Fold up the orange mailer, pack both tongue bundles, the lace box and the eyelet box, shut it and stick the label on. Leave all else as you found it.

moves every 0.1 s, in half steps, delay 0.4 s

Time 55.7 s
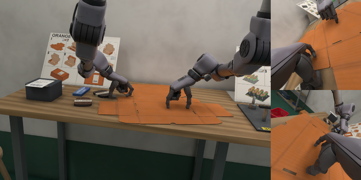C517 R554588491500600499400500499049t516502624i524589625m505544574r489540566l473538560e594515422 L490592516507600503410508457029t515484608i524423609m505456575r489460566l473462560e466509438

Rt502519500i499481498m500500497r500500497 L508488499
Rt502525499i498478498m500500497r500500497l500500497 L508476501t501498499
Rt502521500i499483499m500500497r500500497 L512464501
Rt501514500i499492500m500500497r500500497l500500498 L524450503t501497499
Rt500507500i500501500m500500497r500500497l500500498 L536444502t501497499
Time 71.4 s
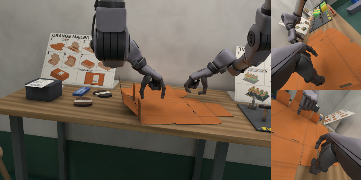C517 R581583525492600502403492524024t516520609i523573609m505544573r489540565l473538559e611506450 L524582488501600500402501479048t515496624i524410626m505456575r489460566l473462560e486516411

L498528498
Lt499499501
L496528496t498498501
L496528496502500502500i500499500
R500502498
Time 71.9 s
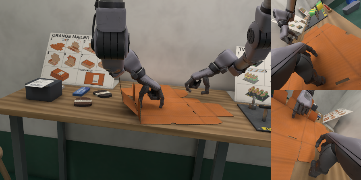C517 R582583526492600502403492525029t516517609i524576610m505543574r489540566l473538559e611505451 L524588488501600499402501481050t516499624i524411625m505456575r489460566l473462560e486515414

R500516498 Lt497498501
R500530496 L496528496t496497501i500498501
R498532498
R498528500
R498522502 Lt497499500i500499500
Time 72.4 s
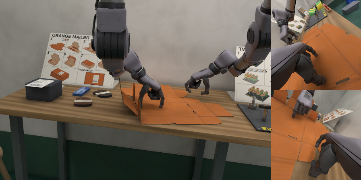C517 R582585526492600502403492525029t516517609i524576610m505543574r489540566l473538559e611505452 L524588489500600499402500481050t517498624i524411625m505456575r489460566l473462560e486515414

R498516498 Lt498496500i500505500m500500499r500500499l500500499
R494510497 Lt498491500i499510500m500500497r500500497l500500497
R488504499 Lt499488500i499511500
R484502498 Lt499489501i499509501m500500497r500500497
R484500496 Lt499490501i500507501m500500497r500500497l500500498
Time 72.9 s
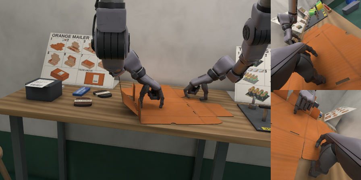C517 R581592525492600502403492525029t516517609i524576610m505543574r489540566l473538559e609502457 L524588489500600499402500481050t517498625i524411626m505456574r489460566l473462559e486515414

R487496494 Lt499492501i500505501m500500497r500500497l500500498
R487490494t500501499 Lm500500497r500500497l500500498
R486478496 Li500505500m500500497r500500497l500500498
R484464498t502503498 Lt499491500m500500497r500499498l500499498
R474452495t502504498 Lt499490500i500506500m500500497r500499498
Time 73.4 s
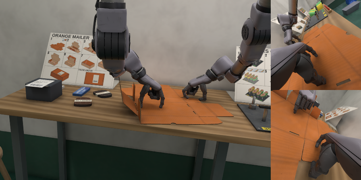C517 R580591525493600502403493525031t515514610i524576610m505543574r489540566l473538559e608503456 L524588489501600499402501482051t517500624i524413626m505456569r489460561l473462556e486515414

R461444493t502504498 Lt499490501l500499498
R441446491 Lt499491501i500504501m500499498r500499499l500499499
R423456489t503505498 Lt499492501i500502501m500499500r500499500
R409474487 Lt498493501i500501501m500500502r500500501l500500501
R403500485 Lm500501503r500500502l500501502
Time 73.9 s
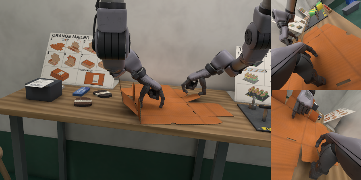C517 R576581525493600502403493525032t514514609i524576610m505543574r489540566l473538559e608507448 L525588489501600499402501481051t517501624i524414625m505456565r488459558l473461553e486515414

R415524486 Lt498494501m500501503r500501503l500501502
R433542490 Lm500500502l500500502
R450556494t500499500
R470554497 Lt498494500i500504500
R484542496
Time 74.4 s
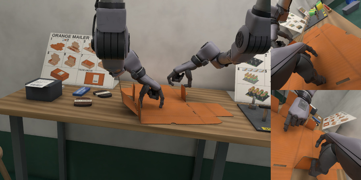C517 R555577523493600502403492525027t517518607i524576610m505543574r489540566l473538559e597510445 L524588489501600499402500481050t517499624i524412626m505456567r488459559l473462554e486516414

R492528497t499498501 Lm500500499r500500499l500500499
R498514498 Li500503501
Rt499498501 Lt498495501i500502501
Lt498496501m500500501r500500501l500500501
Li500501501m500500502r500500502l500501502
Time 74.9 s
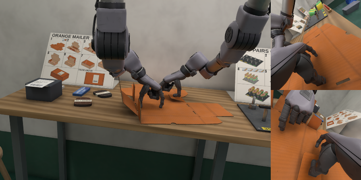C517 R547589522492600501403492525028t516517607i524576610m505543574r489540566l473538559e591507450 L524588489500600499402500481050t517499624i524412625m505456568r489459560l473461555e486515414

R500496500 Lt498498500m500500503r500500503
R500474496 Lt498497500m500500503l500501502
R503448490 Lt498495500i500502500m500500501l500500501
R511436471
R520434452 Lt498496501i500501500
R532452431 Lt498497501
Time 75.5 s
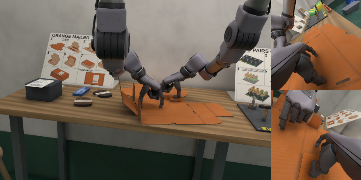C517 R547588522492600502403492525029t516516608i524576610m505543574r489540566l473538559e591508449 L524588489501600499402501481050t517499624i524412626m505456570r489459562l473462556e486515414

R543472424 Li500500501m500500501
R555498424 Lt498498500r500501501l500500501
R561516425
R567526423 Lt498497500i500501500
R569526425
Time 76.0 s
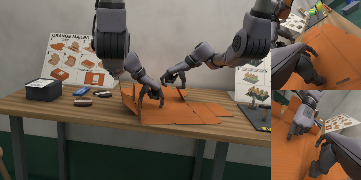C517 R552573511492600502403492525030t515516608i524576610m505543574r489540566l473538559e596514429 L524588489500600499402500481050t517499624i524412625m505456570r489459563l473462557e486515414

R569526425
R567526425 Lt498498501i500500501m500500501
R567526423
R567526427 Lr500500501
R562526433
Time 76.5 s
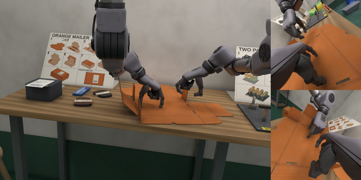C517 R568578491492600502403492525030t515516608i524576610m505543574r489540566l473538559e610514410 L524588489501600499402501481050t517499624i524412625m505456571r489460564l473462558e486515414

R553528440 Lt498496500i500502500
R533536460 Lt498494500i500503500m500500499r500499498l500500499
R512540481 Lm500500497l500500498
R498532498 Lr500500497
R496522498 Lt498496501i500502501r500500499
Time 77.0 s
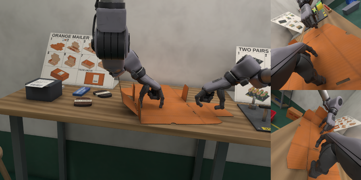C517 R585584472492600502403492525030t515516608i524576610m505543574r489540566l473538559e623509395 L524588489501600499402501481050t517499624i524412626m505456572r489460565l473462558e486515414

R492510499 Li500501501
R488502497 Lt498497501m500500501r500500501l500500501
R484502496 Lm500500502
R486500496 Lt498496500i500501500r500500501
R488496499t501501500 Lt498494500i500502500m500501500
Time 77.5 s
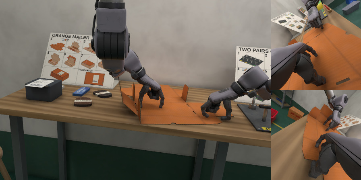C517 R587592468492600502403492525029t515516608i524576610m505543574r489540566l473538559e621510395 L524588489501600499402501481050t517499624i524412625m505456569r489459562l473462556e486515414

R488490499t501502500 Lt499491500i500503500m500500498r500500499l500500499
R488476497t501503499 Lt499492501m500500497r500499498l500499498
R484464496t502504499 Lt498494501i500501501
R474452497500500502500t502505498 Lt498495501m500500499r500500499
R460444495 Li500500501m500500501r500501501l500501501
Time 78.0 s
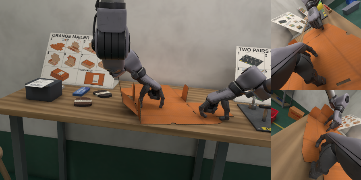C517 R585591468493600502403493524032t514513610i524576610m505543574r489540566l473538559e620510395 L524588489501600499402501481051t517500624i524413625m505457571r489459563l473462557e486516414

R442446493t503507497 Lm500500502
R423454491t503508497 Lt498493501i500500501
R411474488t503506498 Lt499491501i500501501
R405502487 Lm500500499r500499499l500499499
R415524488 Lt499491501i500504500m500500498r500499498
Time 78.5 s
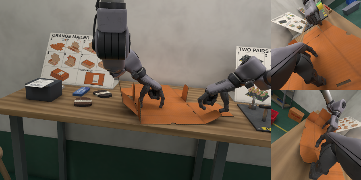C517 R581580467493600502403493524032t514513609i524576610m505543574r489540566l473538559e620509390 L525588489501600499402501481051t517502624i524415625m505456569r489459562l473462555e486515414

R434542492 Li500505500m500500497l500499498
R454554495t499499501 Lt498494500i500504500r500500498
R468554496 Lr500500499
R482544496t499498501
R492530497t499498501 Lt498495501i500502501m500500501r500500501l500500501
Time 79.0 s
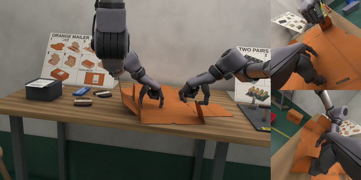C517 R559578465492600502403492524025t517520607i524576610m505543574r489540566l473538559e600512388 L524588489501600499402501481050t517499624i524412626m505456569r488459561l473461555e486516414

Rt499498501 Lt498496501m500500502r500500502
R502504498t499498501 Lt498497501i500501501m500500503r500501502l500501502
Rt499498501 Lr500501502l500501502
Rt499498501 Lt498496500i500501500m500500502
R500496500 Lt498494500i500503500
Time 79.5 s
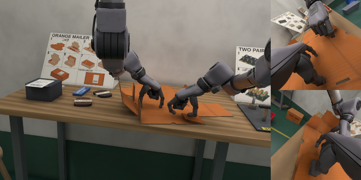C517 R553589465492600502403492524027t516518608i524576610m505543574r489540566l473538559e595513390 L524588489501600499402501481050t517499624i524412625m505456567r488459560l473461554e486515414

R500474502t500497501 Lm500500499r500499499l500500499
R501448508 Lt498495501
R505434529t500499500 Lt498496501i500502501
R508436549 Li500501501r500500501
R521450563t500501500 Lt498497500m500500501l500500501
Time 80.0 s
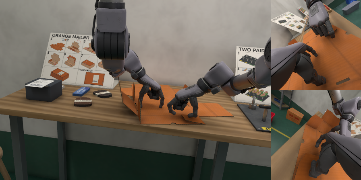C517 R553587465492600502403492524030t515515609i524576610m505543574r489540566l473538559e595512389 L524588489501600499402501481050t517499624i524412625m505456570r489459562l473462556e486515414

R539472563 Lt498496500
R564496556 Li500502500
R581514548 Li500501500
R590524541 Lt498497501m500500501r500501501
R590524541 Lt498497501l500500501
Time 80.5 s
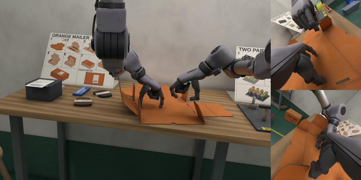C517 R557573477492600502403492524030t515515609i524576610m505543574r489540566l473538559e600514397 L524588489501600499402501481050t517499624i524411626m505457570r489459562l473462556e486515414

R590524539 Li500500501m500500501
R590526539 Lt498498500m500500501r500500501
R588526538 Lm500500501l500500501
R588524538 Lt498496500i500501500
R584526538
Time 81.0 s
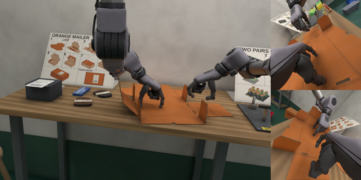C517 R580578488492600501403492524030t515515609i524576610m505543574r489540566l473538559e618513410 L524588489500600499402500481050t517499624i524412625m505457571r489460563l473462557e486515414

R571528530 Lt498497501m500500499l500500499
R542534517 Li500500501
R513540506 Lt498497501m500500501
R498534500 Lm500500501l500500501
R496522500 Lt498496500i500501500l500500501
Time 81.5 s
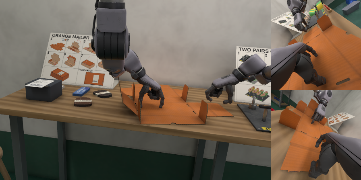C517 R602585498491600502403491524030t515515609i524576610m505543574r489540566l473538559e627509423 L524588489501600499402501481050t517499624i524412625m505457572r489460564l473462558e486515414

R496510498 Lt498495500i500503500m500500499r500500499l500500499
R492504497t500501500 Lm500500498r500500498
R486502496 Lm500500497
R486502496 Lt498495501i500501501m500500498
R490496497t500501500 Lt498496501
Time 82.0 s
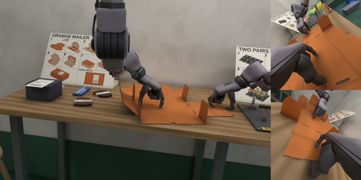C517 R604592499492600502403492524030t516515609i524576610m505543574r489540566l473538559e625509427 L524588489501600499402501481050t517500624i524412625m505457572r489460564l473462558e486515414

R490490497 Lt498496501i500500501m500500501r500500501
R490478497t501502499 Lm500500502l500500501
R488468497t502503498 Lt498494500i500501500
R480460496t502504498 Lt499492500i500503500m500500499r500500499l500500499
R474458495 Lt499491500i500504500m500500497r500499498
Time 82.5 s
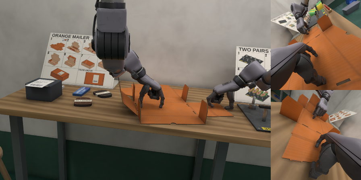C517 R602591499493600502403492524031t514514610i524576610m505543574r489540566l473538559e625509426 L524588489501600499402501481050t517500624i524413626m505457569r489460562l473462556e486515414

R476472495t502504498 Lt499492501i500502501l500499498
R484490496t503505498 Lt498493501i500501501
Rt503505498 Lt498495501i500501501
Rt503505498 Li500500501m500500501r500501501l500501501
Lt498495501i500499501m500500502
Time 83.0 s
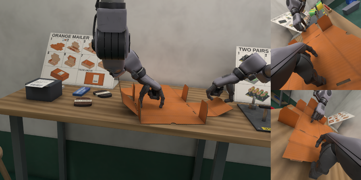C517 R600582499493600502403493524031t514514609i524576610m505543574r489540566l473538559e627509422 L524588489501600499402501481051t517500624i524413625m505456568r488459561l473462555e486515414

Li500499500l500501502
Lt499493500i500501500l500500501
R484502496 Lt499490500i500503500m500500499r500499499l500499499
R472490495 Lt499490501i500504501m500500497r500499498
R457478491 Lt499491501i500502501l500499498
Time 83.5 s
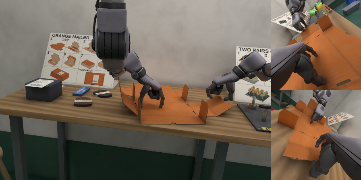C517 R600581499493600502403493524029t515516608i524576610m505543574r489540566l473538559e627509422 L524588489501600499402501481051t517501624i524414626m505457570r489460562l473462556e486515414

R449474490 Lt498493501i500501501
R441480489 Lt498494501m500500501
R437490489t501501500 Lm500500502r500500501l500501501
R447498490 Li500500501r500501502
R500498498t500499501 Li500501500m500500502
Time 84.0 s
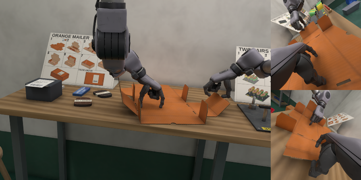C517 R594576498493600502403493524028t516517607i524576610m505543574r489540566l473538559e625510419 L524588489501600499402501481051t517501624i524413625m505457567r488459560l473461555e486515414

R556500506 Lt498495500i500503500m500500501r500500501
R585514510
R581532509t500499500 Lm500500499r500500499
R554554504 Lt498495501i500501501
R524566501t499499501 Lt498496501m500500501r500500501l500500501
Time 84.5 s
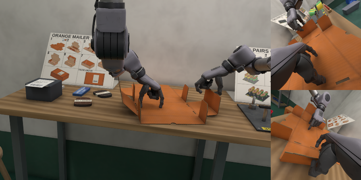C517 R590575498492600502403492524028t517517608i524576610m505543574r489540566l473538559e624511418 L524588489500600499402500481050t517499624i524412625m505457570r489460562l473462555e486516414

R496550498 Li500500501
R482524498t499500500 Lt498497500m500500502l500500501
R473502493 Lt498497500i500501500l500500501
R467484488 Lt498495500i500502500
R465458490 Lt498496500m500500499
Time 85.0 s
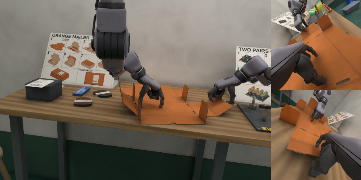C517 R602587499492600502403491524029t516516609i524576610m505543574r489540566l473538559e626509424 L524588489501600499402500481050t517499624i524412626m505457570r489459562l473462556e486515414

R462436494 Li500501501
R452428494 Lt498497501m500499500
R440428493 Li500500501m500500501r500500501
R427436489 Lt498497501
R419446489 Lm500500501l500500501
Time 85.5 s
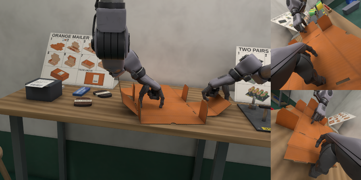C517 R593580497492600502403492524029t515516608i524576610m505543574r489540566l473538559e624510419 L524588489501600499402501481050t517499624i524411625m505457570r489459563l473462557e486515414

R411464488 Lm500500501
R409480489t501500500 Lt498495500i500502500
R409498489 Lm500500499r500500499l500500499
R415514490 Lt498494500m500500498r500500498l500500498
R421532489 Lt498495501
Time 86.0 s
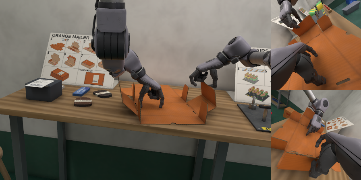C517 R574565495493600502403492524029t515516608i524576610m505543574r489540566l473538559e615513414 L524588489501600499402501481050t517499624i524412626m505456572r489459564l473462558e486515414

R429540490 Lt498496501i500501501
R457530493 Lr500500501
Lt498497501i500500501m500500501l500500501
Rt499500501 Lt498498500
R502502498 Lm500500502r500500501
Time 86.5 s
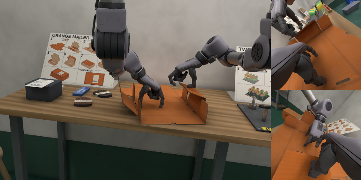C517 R552569493492600502403492524029t516516608i524576610m505543574r489540566l473538559e595516413 L524588489501600499402500481050t517499624i524412625m505456570r489459562l473462556e486515414

Lt498495500i500502500m500500501
Lm500500499r500500499l500500499
R502496498 Lt498496501i500501500
R502474498 Lt498497501
R502448500 Lr500500501l500500501
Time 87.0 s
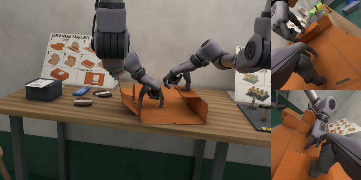C517 R550571493492600502403492524029t516516608i524576610m505543574r489540566l473538559e593516413 L524588489501600499402501481050t517499624i524412626m505456572r489459563l473462557e486515414

R500428500t500499500 Li500500501m500500501
R500422498t500501500i500498500
R505428493i500499500 Lt498496500i500501500
R512446485t501504500i500496499m500500499r500500499 Lt498495500i500502500
R526478467498494498500t501509498i499491497m500500497r500500497l500500498 Li500503500m500500499r500500499l500500499
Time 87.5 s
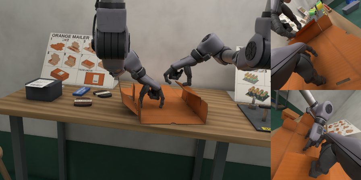C517 R550561493492600502403492524029t515516609i524576610m505543574r489540566l473538559e594516412 L524588489500600499402500481050t517499624i524412625m505456570r489459563l473462557e486515414

R538510448498490496500t500503499i500498499m500501500r500500501l500500501 Li500502501
R548534433499488494500i500502501m500500501r500500501l500500501 Lt498496501
R551544427499488494500t500497501l500500501 Lt498497501i500501501
R555548428498488496500 Lm500500501r500500501l500500501
R555548428498488496500
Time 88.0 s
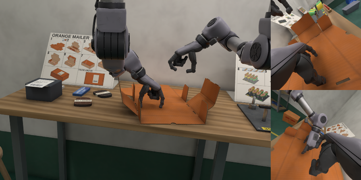C517 R555551486494600501402494521019t516522608i523569608m505544572r489540564l473538558e599515407 L524588489500600499402500481050t517499624i524411625m505456571r489459563l473462557e486515414

R553550428499488494500
R548552433499490494500t500503500i500498500 Lt498495500i500502500
R533558456500492496500t500506500i500495500 Lt498494500i500503500m500500499r500500499l500500499
R516562480 Lm500500498r500500498
R503558494i500495500 Lt499495501i500502501
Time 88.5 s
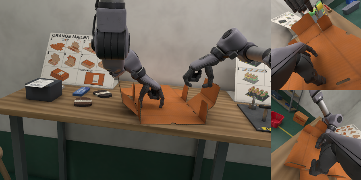C517 R569563467498600500401498510024t516519609i523574610m505544574r489540566l473538560e612511392 L524588489501600499402500481050t517499624i524412626m505456571r489459563l473462557e486515414

R500546498i500495500 Lt498496501i500501501
R500526500 Lm500500501r500500501
Rt500501500i500497500 Lt498497500l500500501
R500500500500500500500t500502500 Lm500500502r500500502
Rt500503500i500498500
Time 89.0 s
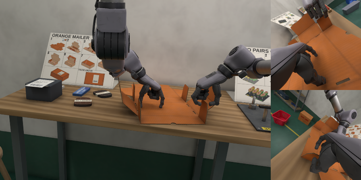C517 R573577461500600500400500507015t516526609i523567610m505544574r489540566l473538560e614510388 L524588489501600499402500481050t517499624i524412625m505456569r489459561l473462556e486515414

Rt500504500i500495500
Rt500504500 Li500500501
Ri500495500 Lt498498501m500500501l500500501
Rt500503500i500495500 Lr500501501
Rt500503500i500495500
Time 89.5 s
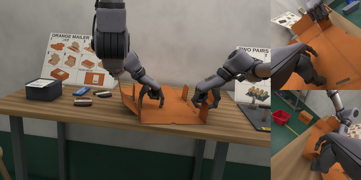C517 R573578461500600500400500507010t516529609i522562610m505544574r489540566l473538560e613510389 L524588489501600499402501481050t517499624i524412625m505456571r489459563l473462557e486515414

Rt500504500i500495500 Li500499500
Rt500499500i500495500 Lt498495500i500501500
Rt500501499i500499499 Lt498494500i500503500m500500499r500499499l500500499
Rt501506497i500496497m500500498r500500499l500500499 Lm500500497r500499498l500500498
Rt501512495i499492494m500500497r500500497l500500497 Lt498495501i500502501r500499497
